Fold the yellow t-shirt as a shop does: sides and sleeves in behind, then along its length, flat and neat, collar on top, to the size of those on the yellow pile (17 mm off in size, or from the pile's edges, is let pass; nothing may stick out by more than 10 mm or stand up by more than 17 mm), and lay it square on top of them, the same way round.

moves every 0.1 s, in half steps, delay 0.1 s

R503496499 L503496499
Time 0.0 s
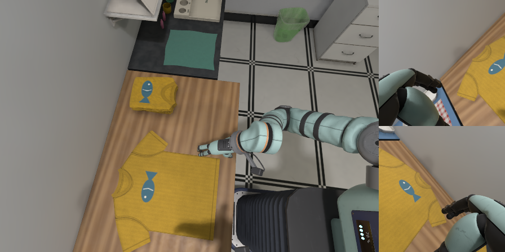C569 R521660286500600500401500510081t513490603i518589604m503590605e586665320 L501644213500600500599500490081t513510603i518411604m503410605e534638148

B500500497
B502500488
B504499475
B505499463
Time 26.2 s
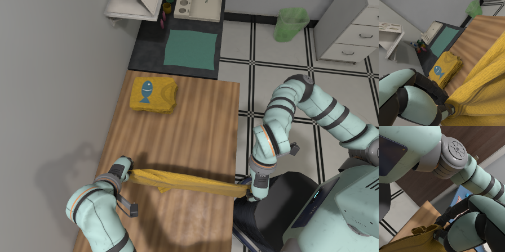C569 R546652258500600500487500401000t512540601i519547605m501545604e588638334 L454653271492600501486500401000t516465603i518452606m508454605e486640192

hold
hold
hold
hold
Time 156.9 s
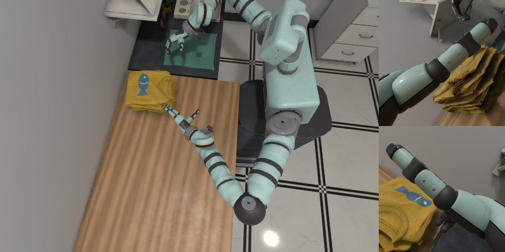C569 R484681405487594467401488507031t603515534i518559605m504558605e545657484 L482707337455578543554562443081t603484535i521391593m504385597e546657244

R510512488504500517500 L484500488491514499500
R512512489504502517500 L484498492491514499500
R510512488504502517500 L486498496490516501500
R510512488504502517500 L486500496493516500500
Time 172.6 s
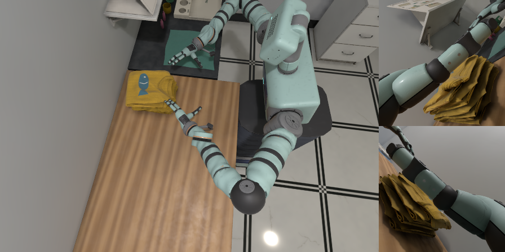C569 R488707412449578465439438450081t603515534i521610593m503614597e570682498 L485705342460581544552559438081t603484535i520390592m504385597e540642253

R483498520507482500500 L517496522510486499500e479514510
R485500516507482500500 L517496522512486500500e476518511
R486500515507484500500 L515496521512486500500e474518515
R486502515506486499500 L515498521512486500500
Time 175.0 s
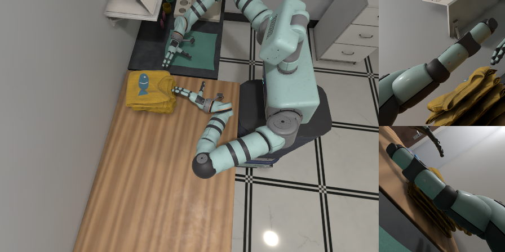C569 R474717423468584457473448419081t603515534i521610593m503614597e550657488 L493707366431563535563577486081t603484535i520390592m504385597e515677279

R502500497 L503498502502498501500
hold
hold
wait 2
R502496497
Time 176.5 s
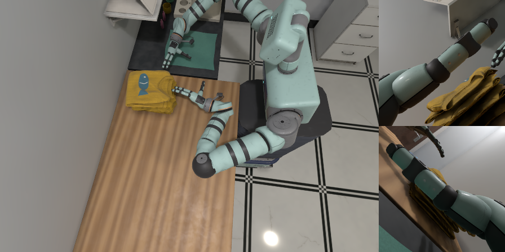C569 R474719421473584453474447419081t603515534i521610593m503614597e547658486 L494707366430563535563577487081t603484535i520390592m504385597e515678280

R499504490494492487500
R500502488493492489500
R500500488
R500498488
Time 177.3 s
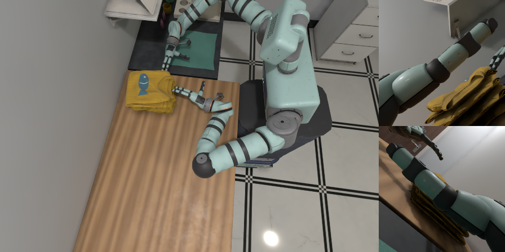C569 R473720417483584448474445421081t603515534i521610593m503614597e542659483 L493707366430563535563577487081t603484535i520390592m504385597e515678280

R502494489
R502494489
R502494489
R500492488
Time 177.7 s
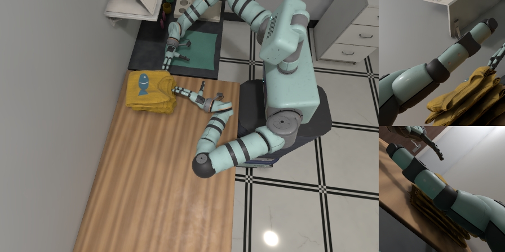C569 R473720415483584448474445421081t603515534i521610593m503614597e542659482 L493707366430563535563577487081t603484535i520390592m504385597e515678280

R500492488
R502494489
R502494489
R502494489
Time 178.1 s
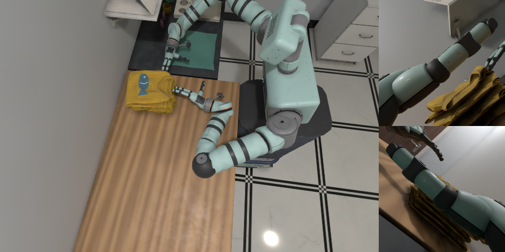C569 R473719413483584448474445421081t603515534i521610593m503614597e541659482 L493707366430563535563577487081t603484535i520390592m504385597e515678280

R502494489
R502496489
R503496492
R503496495
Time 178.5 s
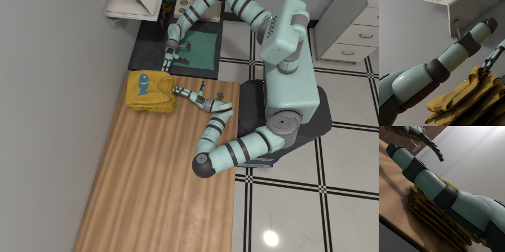C569 R473718411483584448474445421081t603515534i521610593m503614597e541659481 L493707366430563535563577487081t603484535i520390592m504385597e515678280

hold
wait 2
R503492499
R503490499
R503488499
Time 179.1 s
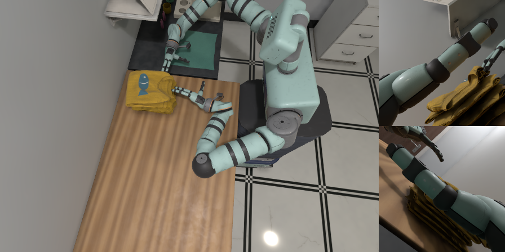C569 R473718411483584448474445421081t603515534i521610593m503614597e541658481 L493707366430563535563577487081t603484535i520390592m504385597e515678280

R503488499
R501490498
R501488498
R502488497502500501500
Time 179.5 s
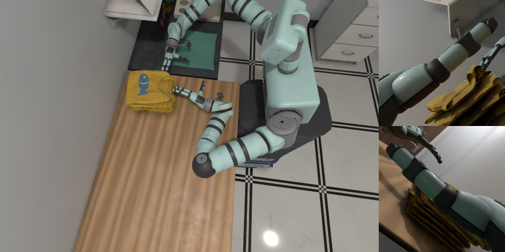C569 R473716411483584448474445421081t603515534i521610593m503614597e541658481 L494707366430563535563577487081t603484535i520390592m504385597e515678280

R502488497
R500490496
R502492494503500499500
R503494492
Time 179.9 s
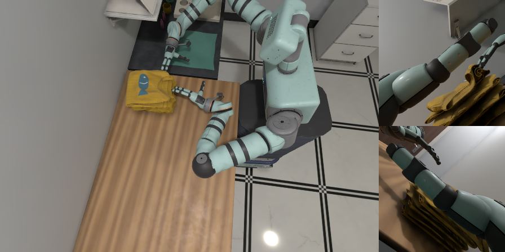C569 R473715410483584448474446420081t603515534i521610593m503614597e541656481 L494707366430563535563577487081t603484535i520390592m504385597e515678280

R503494492
R503494492
hold
hold
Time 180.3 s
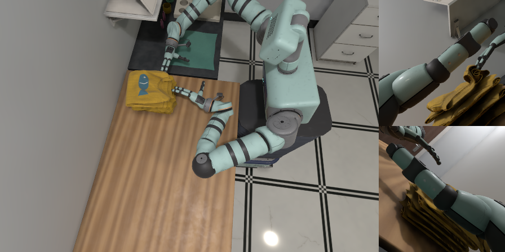C569 R473714409483585449474447420081t603515534i521610593m503614597e541656481 L493707366430563535563577487081t603484535i520390592m504385597e515678280

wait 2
R502498501
R502500501
R502502504501502503500
R503502507
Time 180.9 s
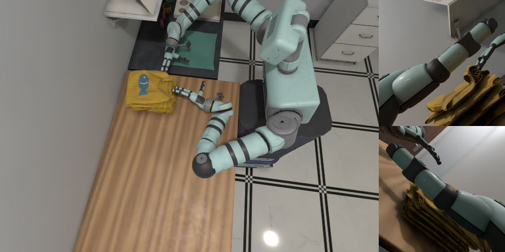C569 R473715410482585450474447420081t603515534i521610593m503614597e541656481 L493707366430563535563577487081t603484535i520390592m504385597e515678280

R503502507
R503504507499502502500
R503504507
R503504507499500502500
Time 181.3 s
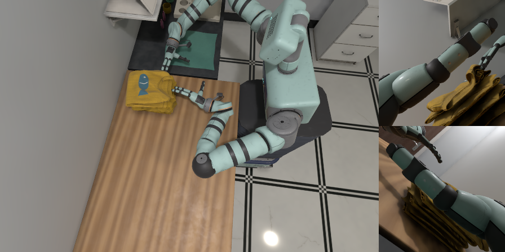C569 R473716411481584449473446420081t603515534i521610593m503614597e542657482 L493707366430563535563577487081t603484535i520390592m504385597e515678280

R502502508
R502500508
R503500507
R505498508
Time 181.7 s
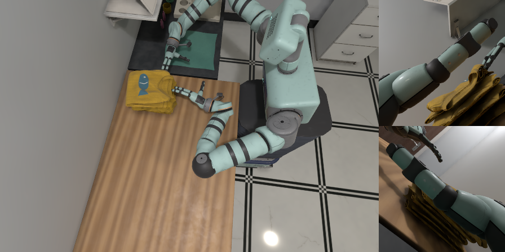C569 R473717413481584449474445420081t603515534i521610593m503614597e543658483 L493707366430563535563577487081t603484535i520390592m504385597e515678280

R504496509
R503496507
R502494504
R502492504
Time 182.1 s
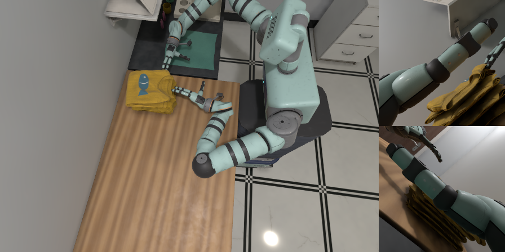C569 R473717415481584449474445420081t603515534i521610593m503614597e543658483 L493707366430563535563577487081t603484535i520390592m504385597e515678280

R502490501
hold
R503494499
hold
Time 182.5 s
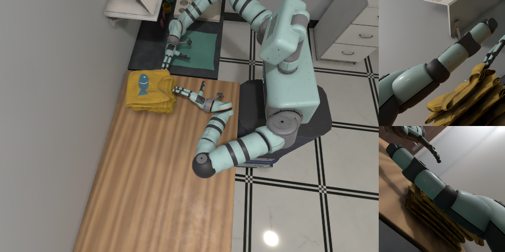C569 R473716415481584449474445420081t603515534i521610593m503614597e544657483 L493707366430563535563577487081t603484535i520390592m504385597e515678280

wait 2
R502494497
R502492494
R501490491
R501490491
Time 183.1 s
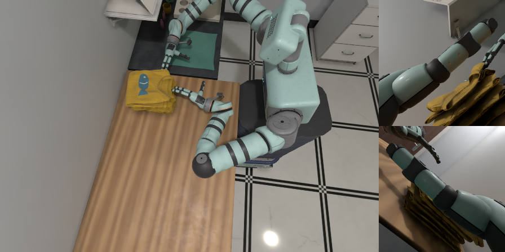C569 R473715415481584449474445420081t603515534i521610593m503614597e544657483 L493707366430563535563577487081t603484535i520390592m504385597e515678280

R502492489
R501494487
R501496487
R501498487
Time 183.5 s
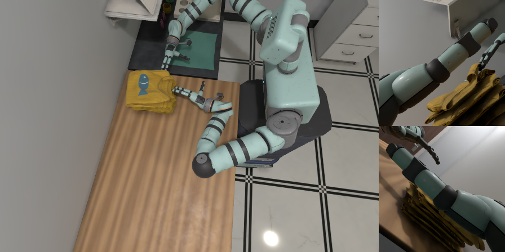C569 R473714413481584449474445420081t603515534i521610593m503614597e543657483 L493707366430563535563577487081t603484535i520390592m504385597e515678280

R500500488
R501500491
R502502494
R503506495
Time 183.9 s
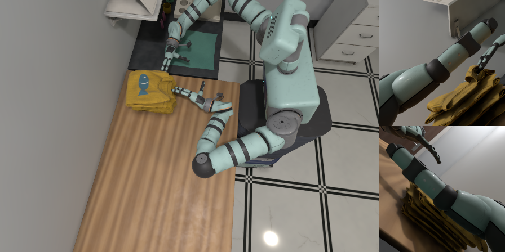C569 R473715411481584449474445420081t603515534i521610593m503614597e542657482 L493707366430563535563577487081t603484535i520390592m504385597e515678280

R502508497
R502508497
R502506497
R500504496
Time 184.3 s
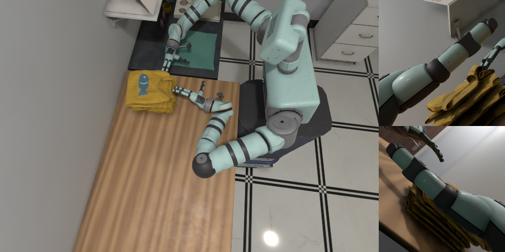C569 R473718410481584449474445420081t603515534i521610593m503614597e541659482 L493707366430563535563577487081t603484535i520390592m504385597e515678280

R502502494
R502500494
R502500494
R503498492
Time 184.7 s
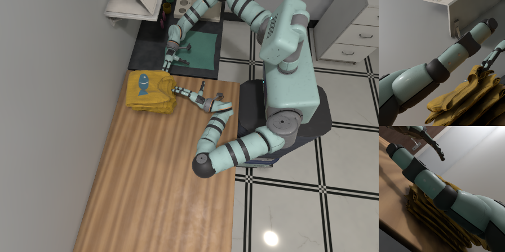C569 R472718409481584449474445421081t603515534i521610593m503615597e541660481 L494707366430563535563577487081t603484535i520390592m504385597e515678280

R503498492500500500500
R503498492
R503498492
R504498490
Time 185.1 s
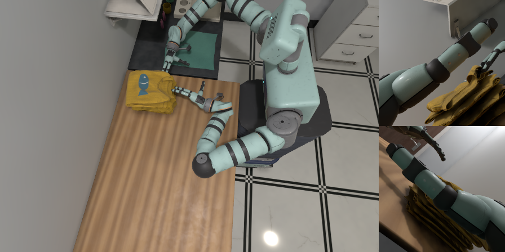C569 R472719408481583448474445421081t603515534i521610592m503615597e541660481 L493707366430563535563577487081t603484535i520390592m504385597e515678280

R503498492
R503498492
hold
R503496495
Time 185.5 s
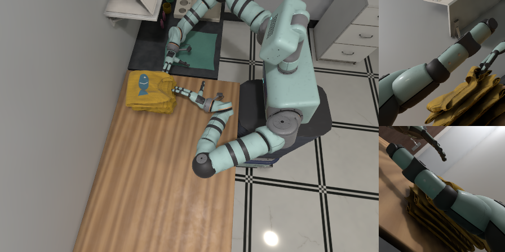C569 R473719406481583448474445421081t603515534i521610592m503615597e540660481 L494707366430563535563577487081t603484535i520390592m504385597e515678280

hold
hold
R501498498
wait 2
R504498498
R507498497
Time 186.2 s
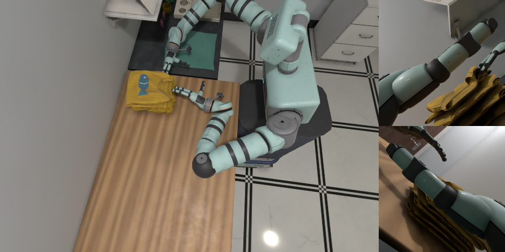C569 R473719406481583448474445421081t603515534i521610592m503615597e540660481 L494707366430563535563577487081t603484535i520390592m504385597e515678280

R507498497502500501500
R509498496
R509498496501502503500
R509498496502502504500
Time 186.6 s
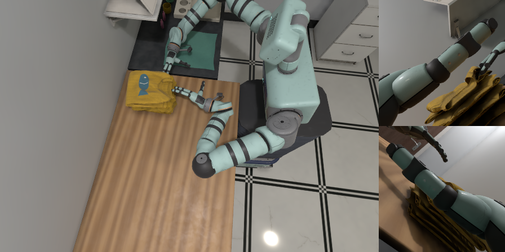C569 R474719406480583449474445421081t603515534i520610592m502616597e541660482 L493707366430563535563577487081t603484535i520390592m504385597e515678280

R512498496
R512496496501500503500
R509498496501502503500
R509498496
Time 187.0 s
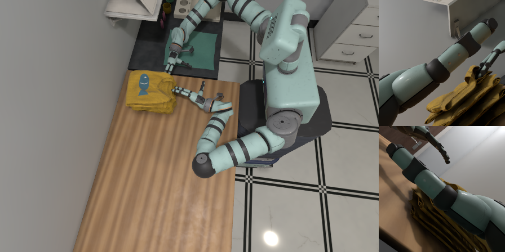C569 R476719405477583449474445421081t603515534i520610592m502616597e543660483 L493707366430563535563577487081t603484535i520390592m504385597e515678280

R510498495502500501500
R512498496502500504500
R511498498502502504500
R509498496
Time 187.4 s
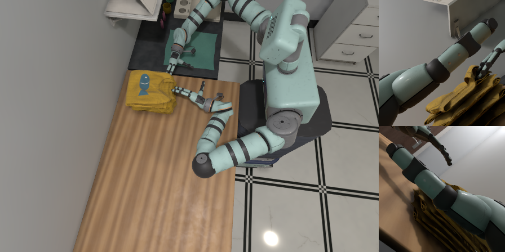C569 R477719405475583451474445421081t603515534i520610592m502616597e544661484 L493707366430563535563577487081t603484535i520390592m504385597e515678280

R509498496
R509498496501500503500
hold
R506498499502500501500
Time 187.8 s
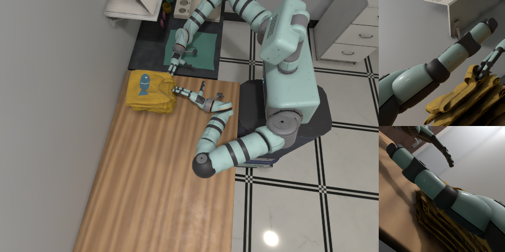C569 R479719405474583451474445421081t603515534i520610592m502616597e545661485 L493707366430563535563577487081t603484535i520390592m504385597e515678280

R504498498
hold
hold
R501494498
